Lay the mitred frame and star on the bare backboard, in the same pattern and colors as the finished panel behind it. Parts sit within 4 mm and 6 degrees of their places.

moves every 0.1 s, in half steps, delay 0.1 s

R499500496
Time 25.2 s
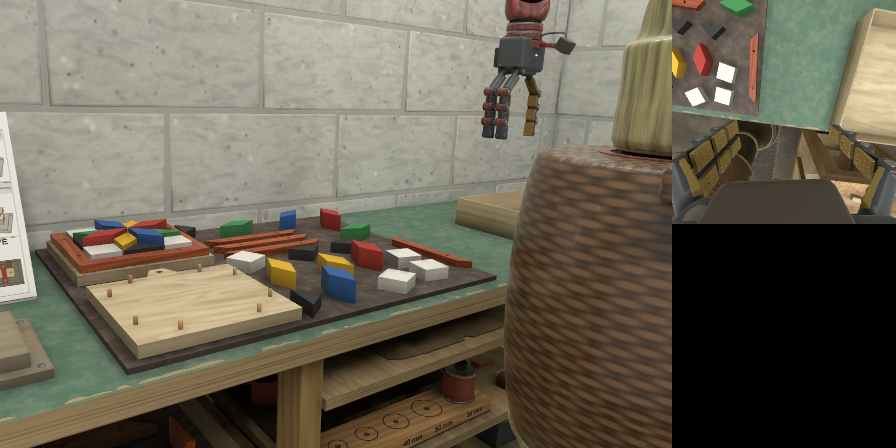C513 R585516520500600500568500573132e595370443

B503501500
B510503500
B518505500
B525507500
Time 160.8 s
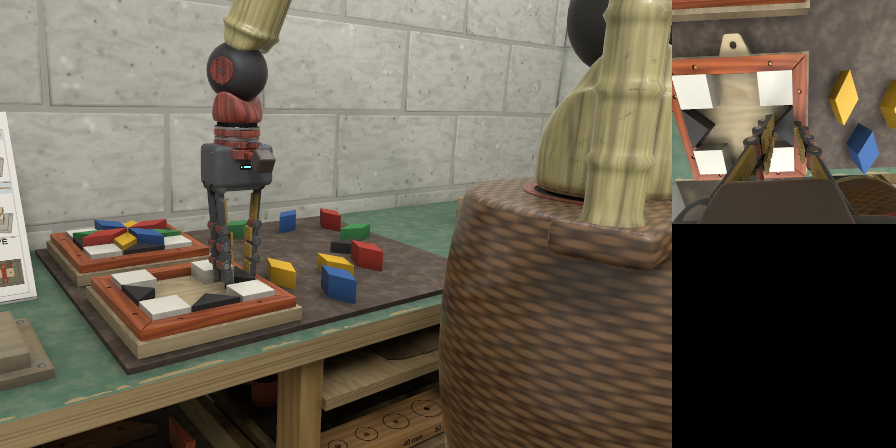C513 R467562450501600499580500559029e519400428

hold
hold
hold
hold
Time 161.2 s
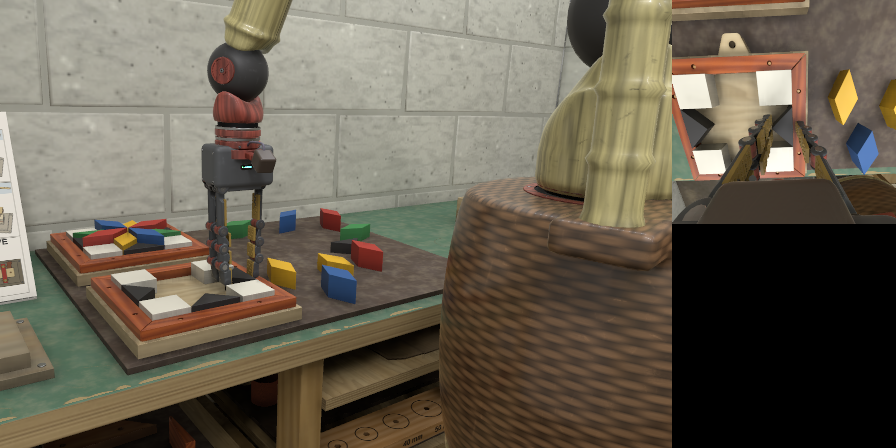C513 R468562450501600499580500559038e519400428

hold
R502490499
R503478500500500500509
R506466505500504500500
R514464512500508500500
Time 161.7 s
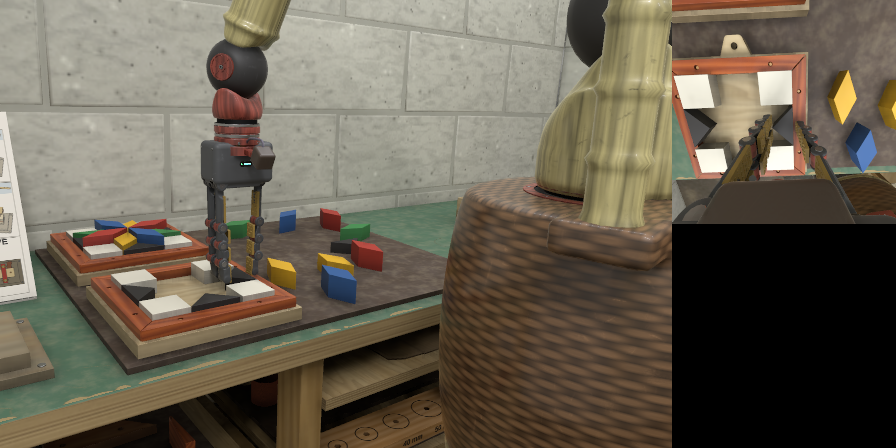C513 R467560450501600499580500559038e520398427

R524474534500522500500
R539486558500536500500
R555498581499552498500
R564500595500562500500
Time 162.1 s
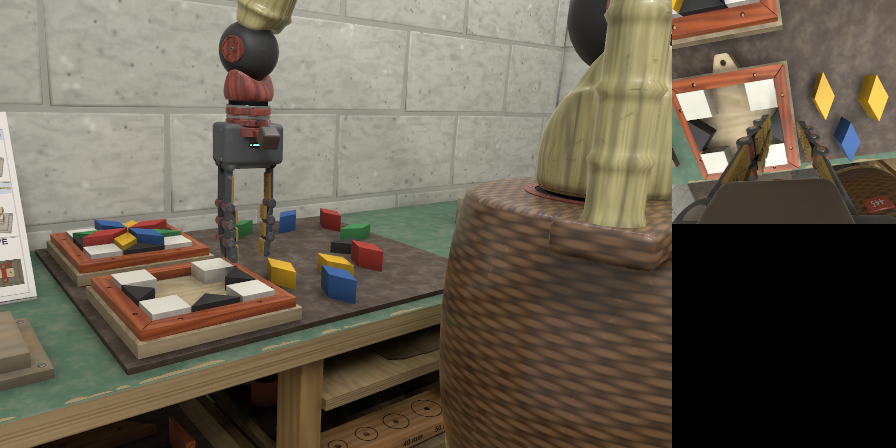C513 R472555457500600499588500547045e525395430

R569500603500566500500
R571498604502566499500
R569500605502568499500
R568500604502568499500
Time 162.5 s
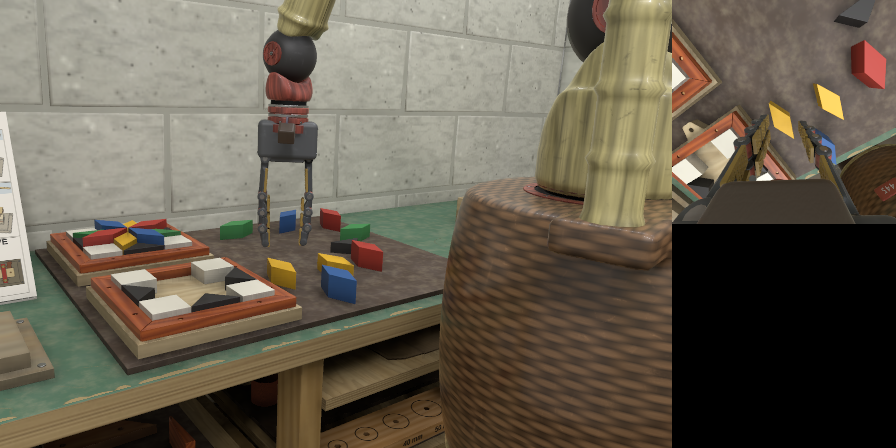C513 R484555477500600498600500503047e532394441

R569500603502568499500
R569500605502568499500
R569500605502566499500
R567500602502564499500
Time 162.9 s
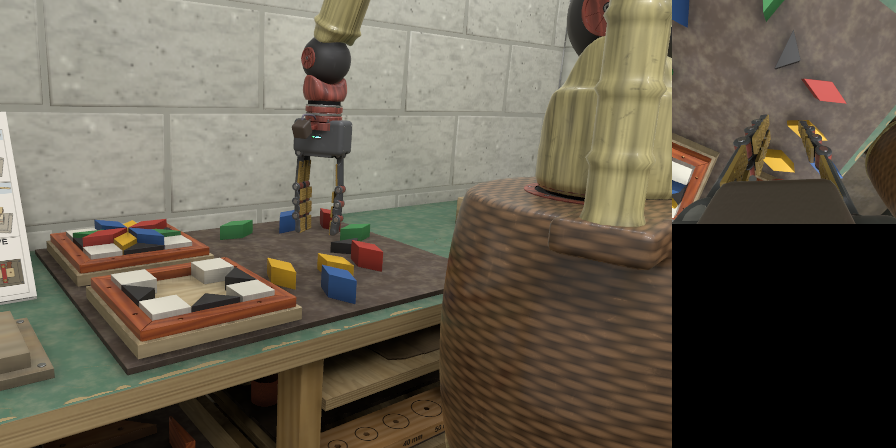C513 R498555499500600498590500456047e540396452

R560504590502556499500
R549510573502546499500
R532520546502530499500
R516524523503516498500
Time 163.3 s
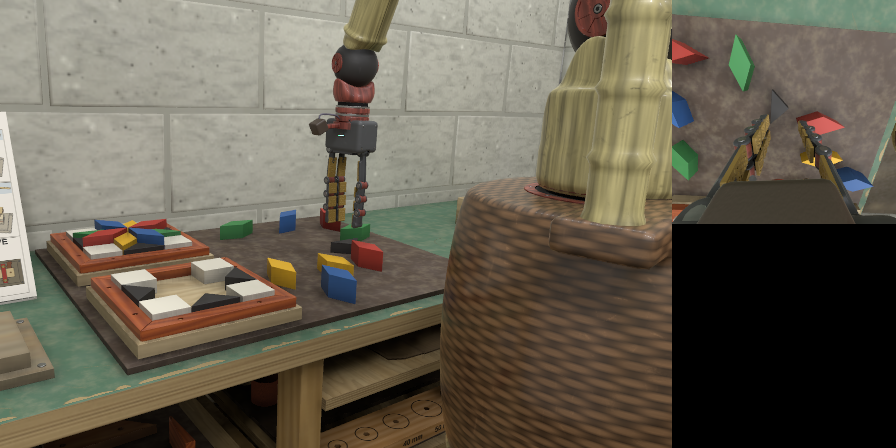C513 R510556517499600498565499424047e546399462

R506522505503506498500
R502514499
R499508496
hold
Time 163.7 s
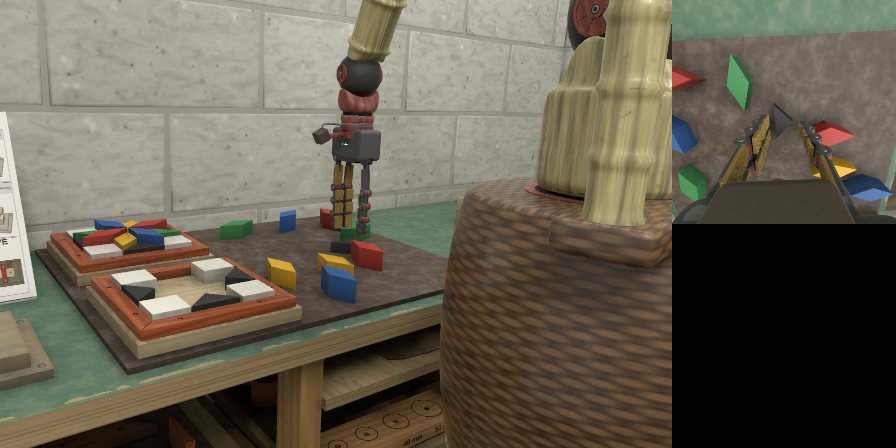C513 R512560521500600499559499420047e546402466

hold
R503500498
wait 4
R502500496
hold
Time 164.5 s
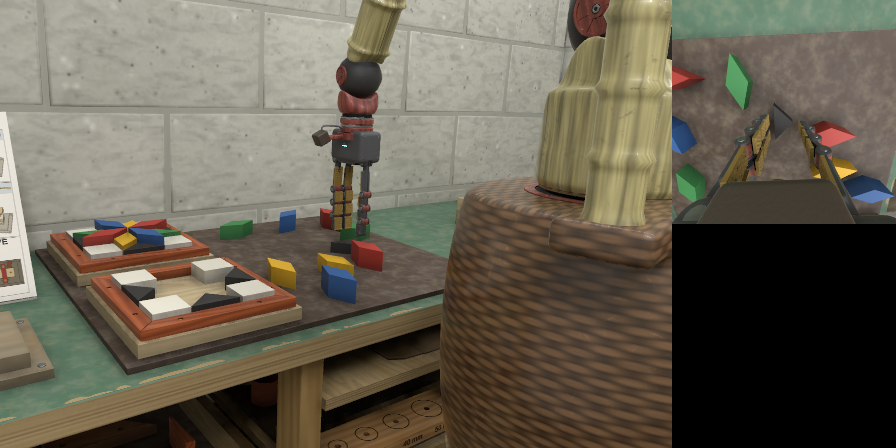C513 R512561520500600499560499420047e545403466

hold
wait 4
R502506499
R502514499
R502522499
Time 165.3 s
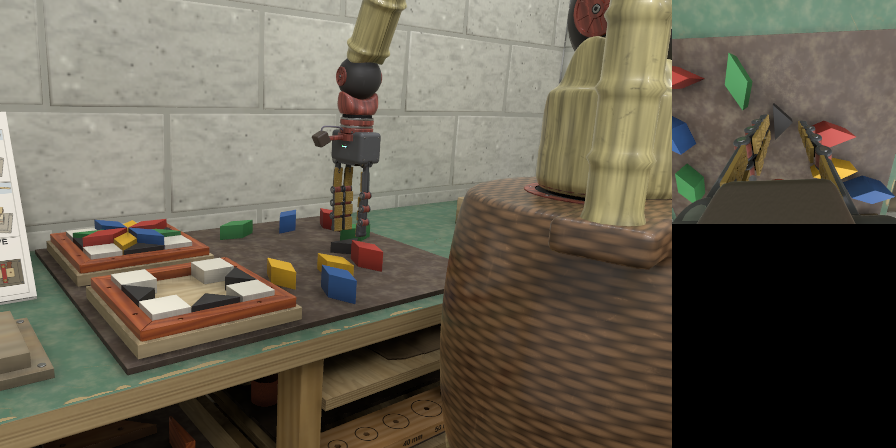C513 R512561520500600499560499420047e545403466

R502524499501502502500
R500524497
R500520497
R502512499
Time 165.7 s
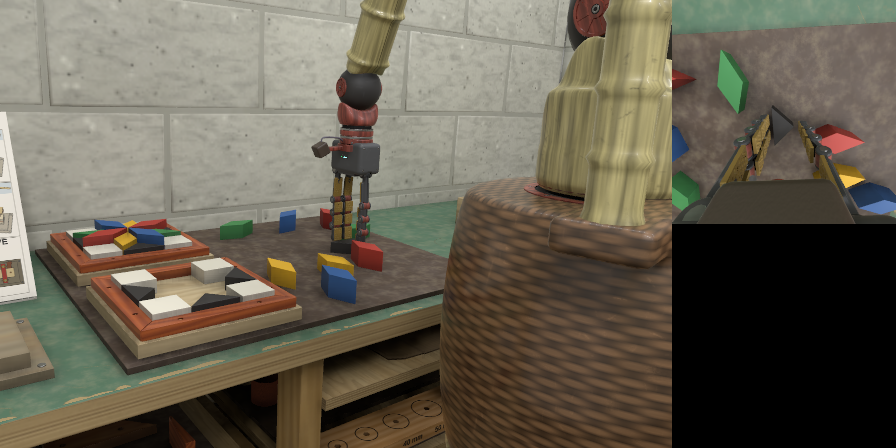C513 R512566520500600499559500419047e544406468

R502506499
hold
hold
R500498497500500500478
hold
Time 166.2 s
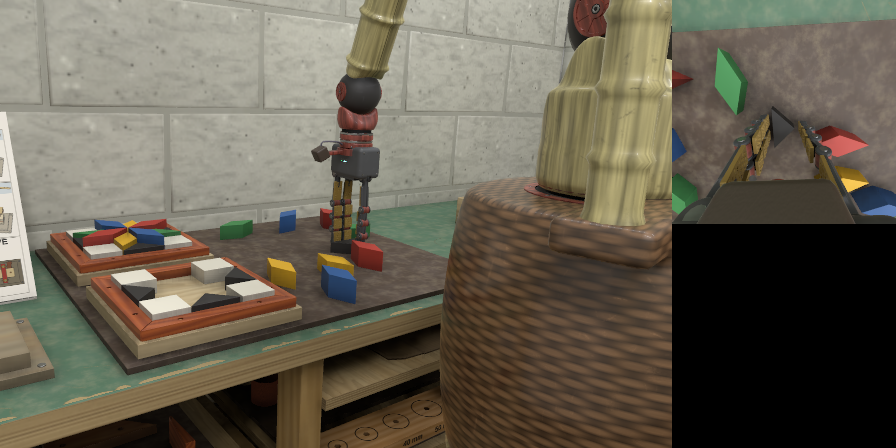C513 R512568520500600500559500419047e544407469

R502500499
hold
hold
hold
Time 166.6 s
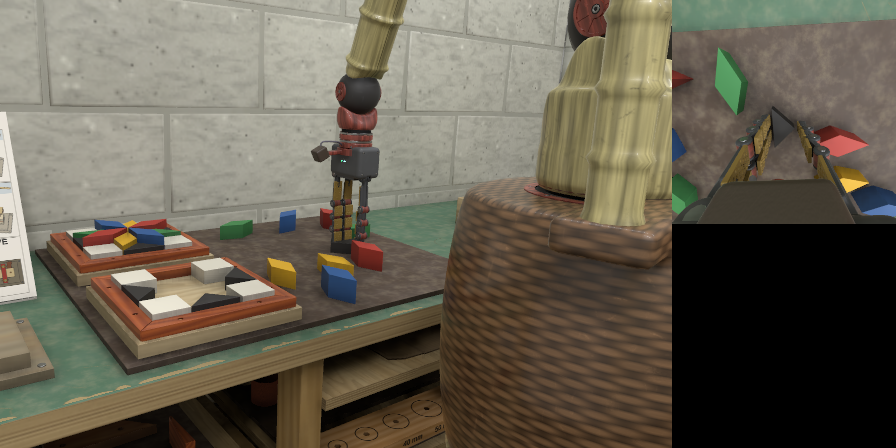C513 R512568520500600500559500419039e543407469

hold
hold
hold
hold
R502486496
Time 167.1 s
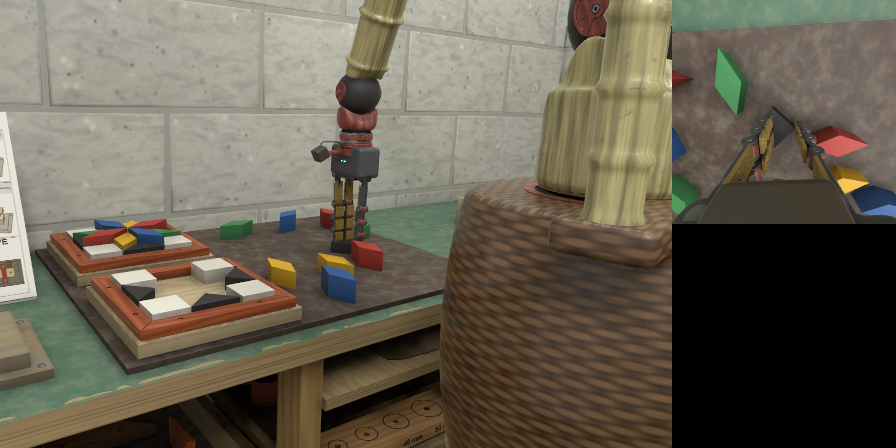C513 R512568520500600500559500419034e543407469

R502470496
R500448497
R499436496
R488432486
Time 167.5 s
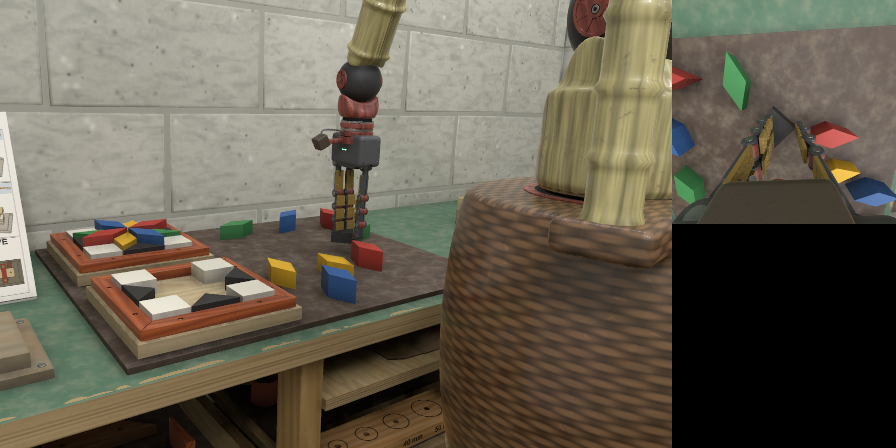C513 R512560520500600500559500419034e545403466

R475440471
R453458450
R434478434
R422492420
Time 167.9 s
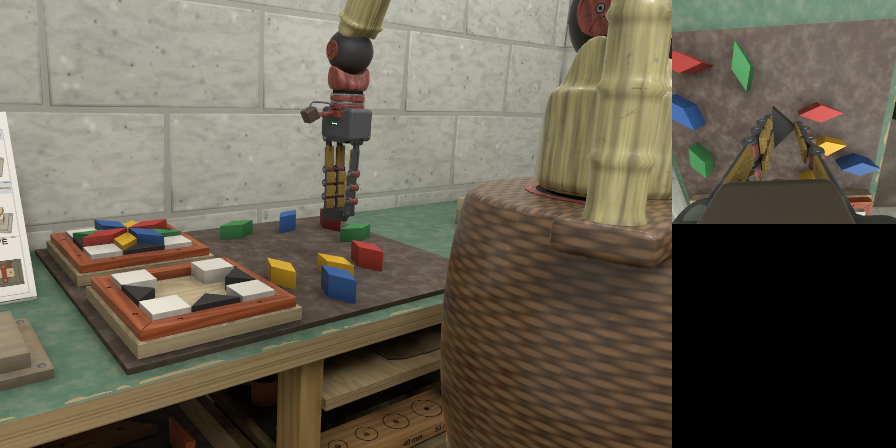C513 R505550513500600500559500419034e546395458

R417498416
R416500412
R416500412
R418500414
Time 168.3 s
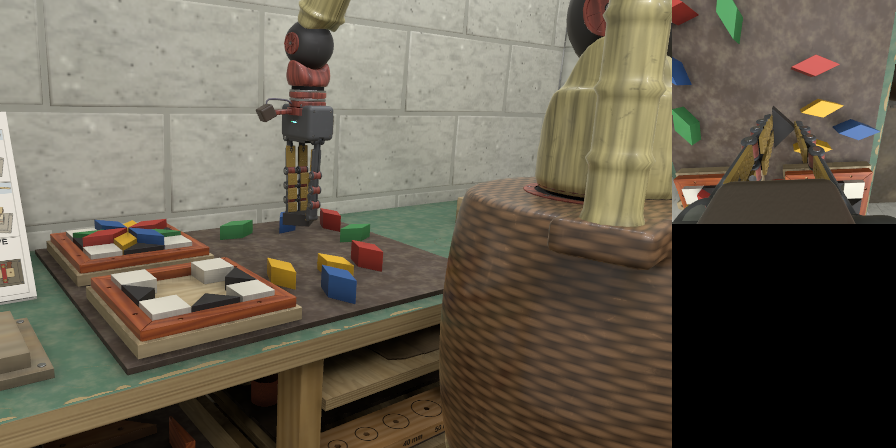C513 R487549496501600500559500419034e537394449

R417500416
R416500415
R416500415
R418500414
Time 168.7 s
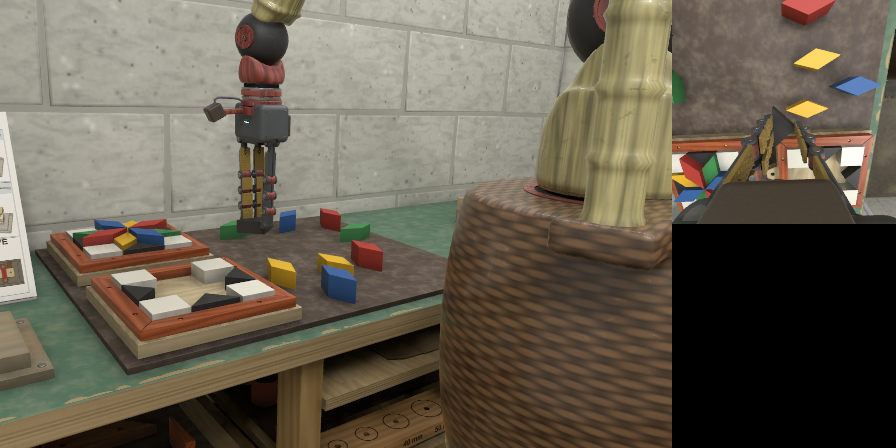C513 R470549479501600500559500419034e528395440

R417500416
R420500417
R423502422
R435504435
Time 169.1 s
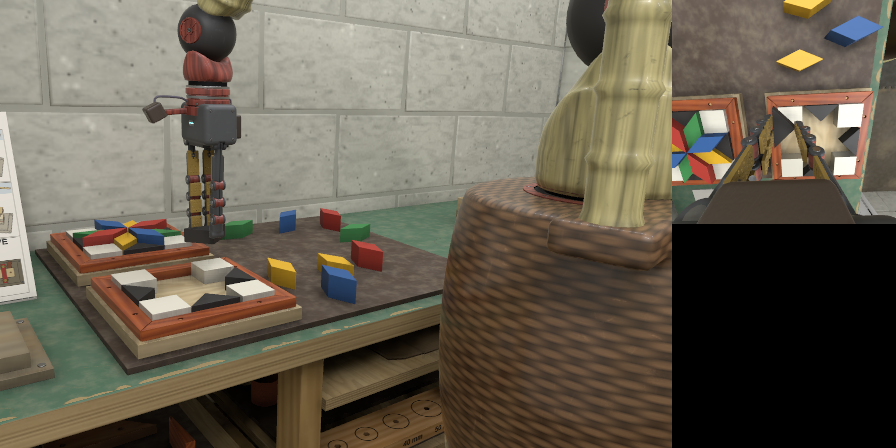C513 R452549462501600500559500419034e519397431

R454512452
R475520471
R492526489
R500522497
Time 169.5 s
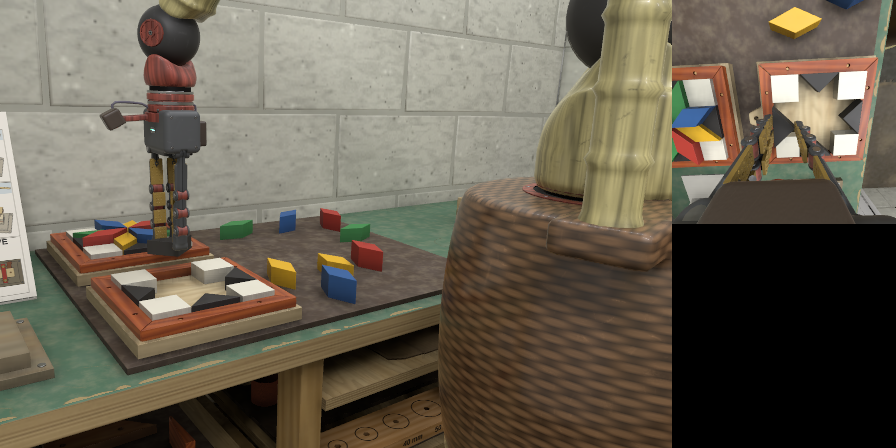C513 R443552453501600500559500419034e513401426

R503516500
R502508499
hold
hold
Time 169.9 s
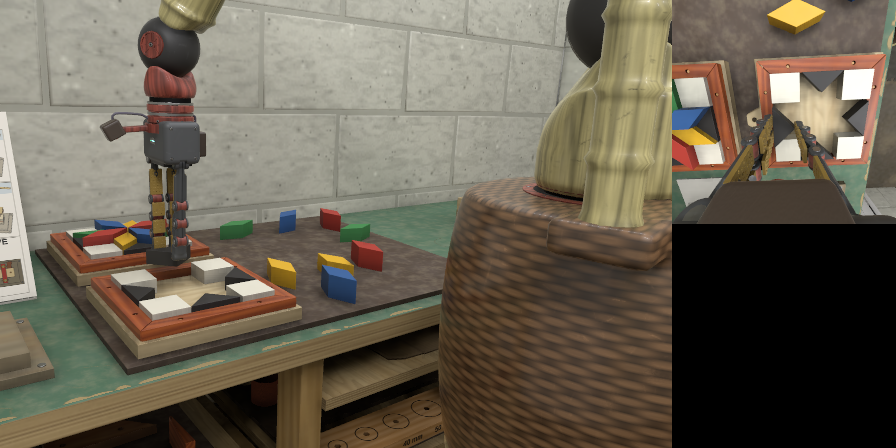C513 R443555453500600500559500419034e511403427

hold
hold
hold
R504498502
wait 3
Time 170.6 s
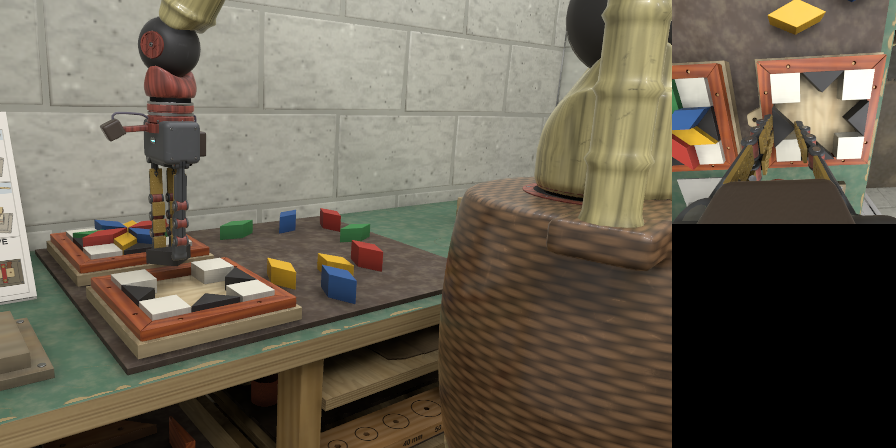C513 R443555454500600500559500419034e511403427

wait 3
R503500500500498500500
R502502499
R502506499
R503508498
R504510499
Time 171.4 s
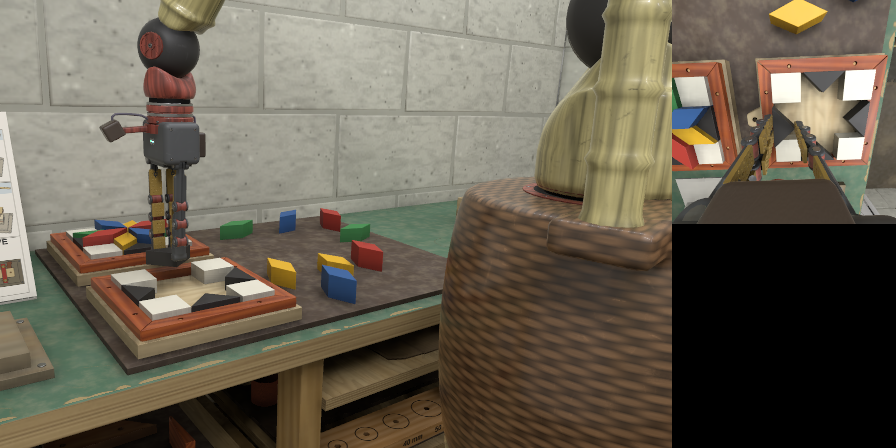C513 R443556454500600500560500420034e511403427

R504510499
R504510499
R504510499
R503510500
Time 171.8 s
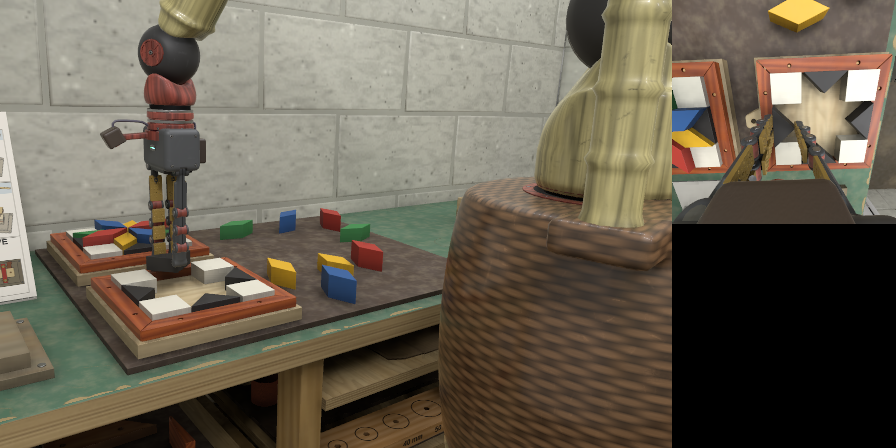C513 R443558454500600500560500420034e510405428

R502510499
R502508499
R503508500
R502508503
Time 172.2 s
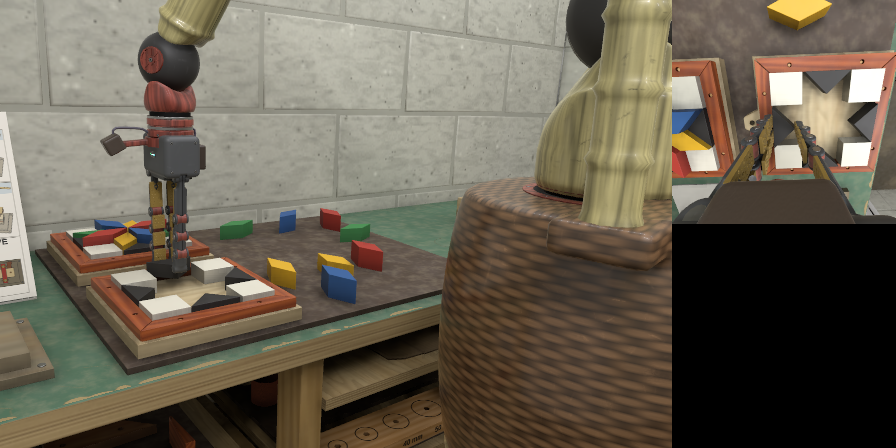C513 R443560454500600500560499420034e509406428

R502510503
R503508500
hold
hold
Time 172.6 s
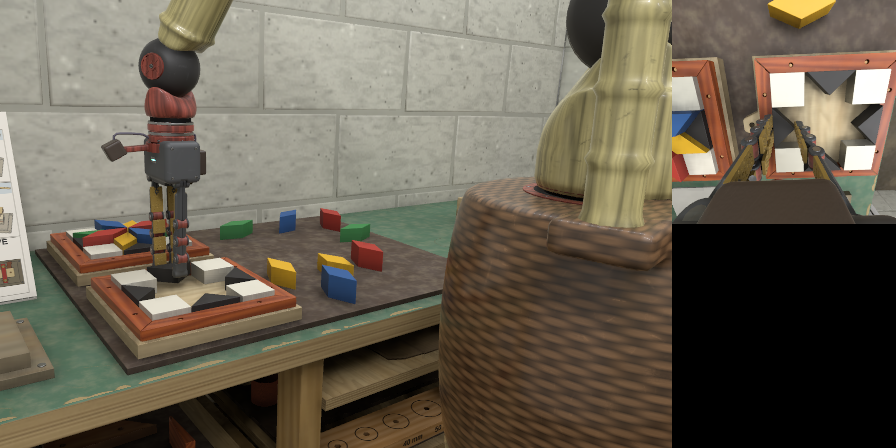C513 R443562454500600499560499420034e508407429

hold
R503500500500500500510
R503500500500500500508
hold
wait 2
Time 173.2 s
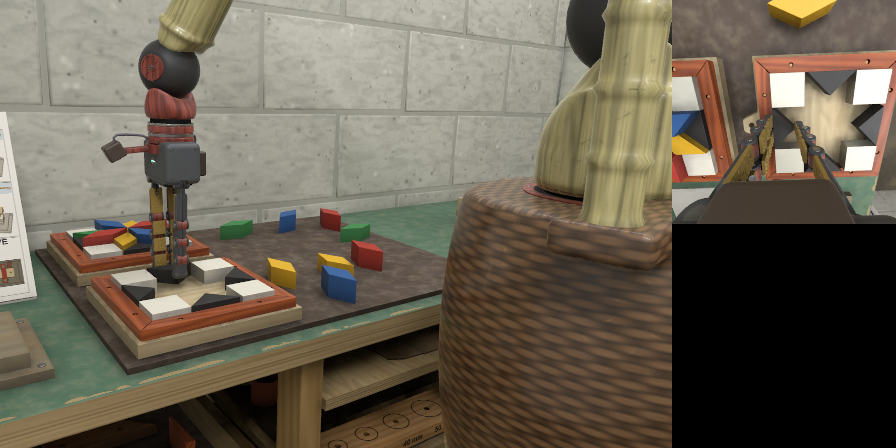C513 R443562454500600499560499420034e508408429

hold
hold
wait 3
R503486498
R504474499500500500505
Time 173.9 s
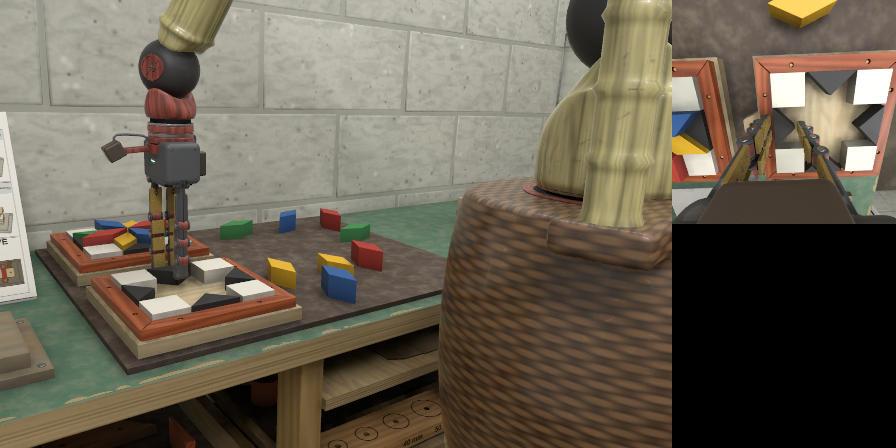C513 R443562454500600500560499420042e508408429

R506456505500498500500
R514450512
R529454534500494500500
R549470556500492500500
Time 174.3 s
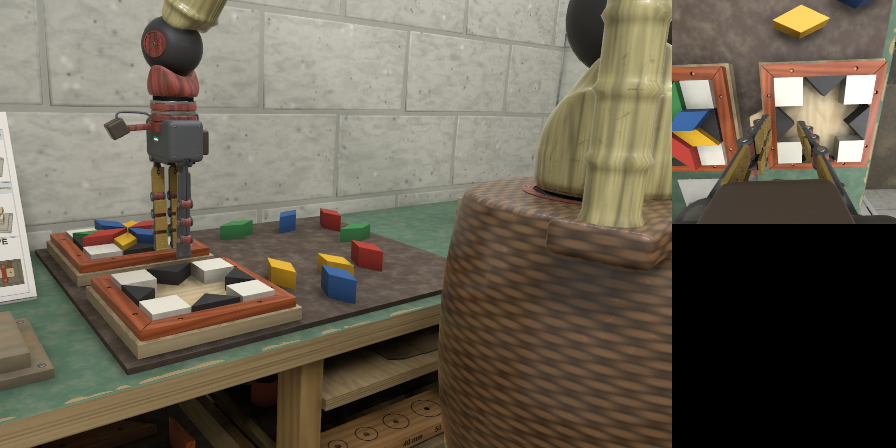C513 R444554456500600500561499421043e512403428

R567486582500488500500
R579496596500486500500
R585500604500484500500
R585498604502484499500
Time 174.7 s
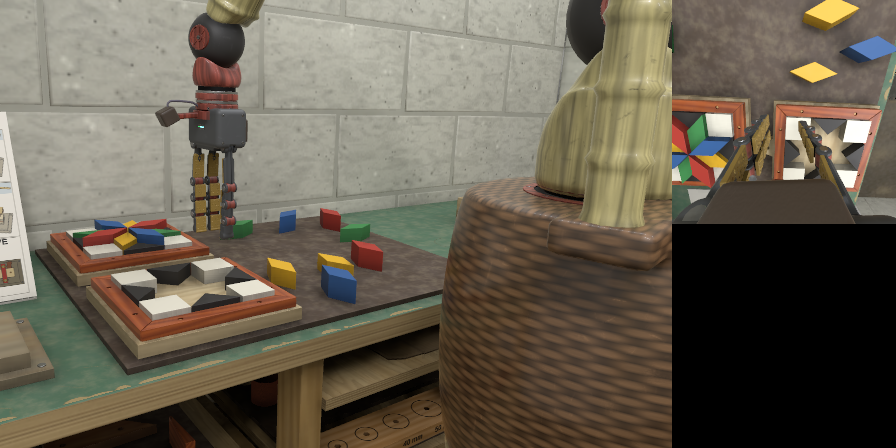C513 R458551473500600499568499426047e520399435

R585498604502484499500
R585500604502484499500
R585500604502484499500
R585500604502484499500
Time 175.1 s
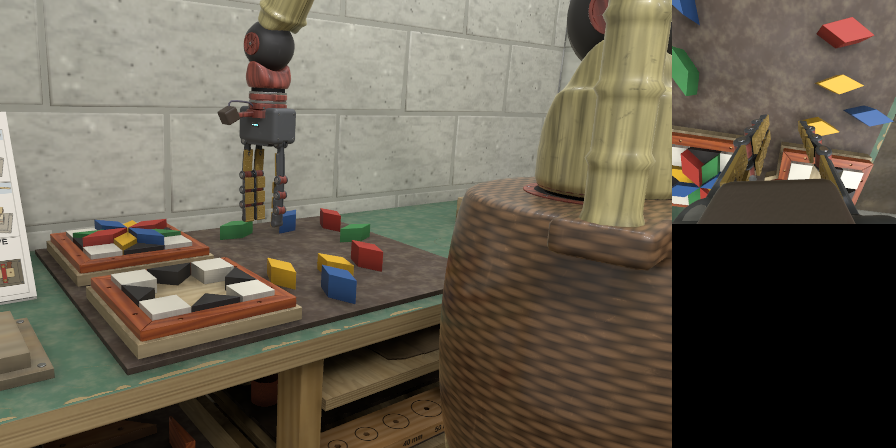C513 R475551494500600499576500435047e528398446

R586500606502484499500
R586500606502484499500
R586500606502484499500
R585500604502484499500
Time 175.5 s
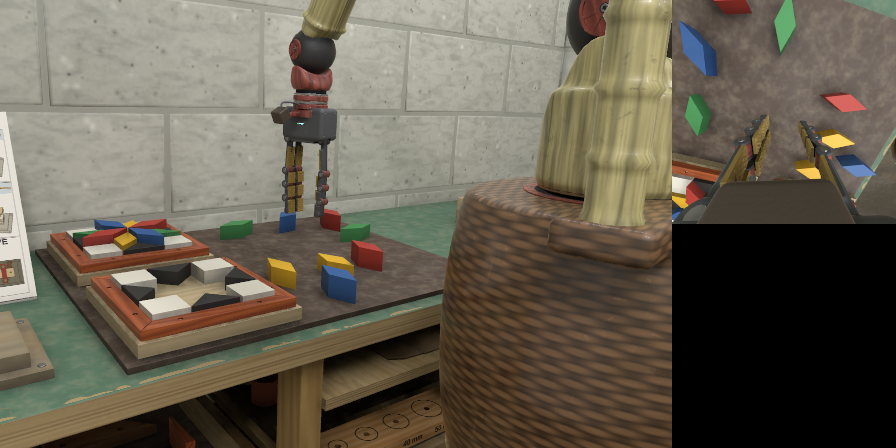C513 R492551516500600499583499444047e537399457

R585500604502486499500
R583502601502486499500
R574510588502486499500
R558518572502488499500
